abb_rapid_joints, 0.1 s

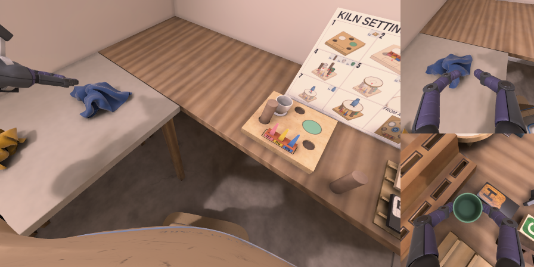R joints 122 89 -131 44 -57 -12 -141, 213 -885 46, 6 -54 -84, -99 -11 -1, 49, tips 0 -33 146, 0 33 146. L joints 141 100 -110 135 -72 -7 -154, 392 431 192, 73 -13 -67, -17 -98 0, 25, tips 0 21 146, 0 -21 146. Torso joints 441. Base. Camera 95 12 478, 56 11 -83, 18 -98 0
T_ROB_R: MoveAbsJ [121.8,88.6,-131.3,44.4,-56.9,-12.0,-140.6], vmax, fine, tool0;
T_ROB_R: g_MoveTo 48.8;
T_ROB_R: Set_thumb [0.0,-32.5,145.9];
T_ROB_R: Set_index [0.0,32.9,146.4];
T_ROB_L: MoveAbsJ [140.9,100.1,-110.0,135.4,-72.5,-7.3,-153.7], vmax, fine, tool0;
T_ROB_L: g_MoveTo 25.4;
T_ROB_L: Set_thumb [0.0,21.2,145.6];
T_ROB_L: Set_index [0.0,-20.8,146.2];
Set_torso [440.7];
Set_base [0.0,0.0,0.0];

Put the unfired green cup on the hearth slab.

T_ROB_R: MoveAbsJ [127.6,89.8,-125.6,45.1,-63.2,-19.1,-145.8], vmax, fine, tool0;
T_ROB_R: g_MoveTo 34.1;
T_ROB_R: Set_thumb [0.0,-22.7,143.8];
T_ROB_R: Set_index [0.0,19.0,143.4];
T_ROB_L: g_MoveTo 25.5;
T_ROB_L: Set_thumb [0.0,21.4,145.6];
T_ROB_L: Set_index [0.0,-21.2,146.3];
Set_base [0.0,0.2,0.0];
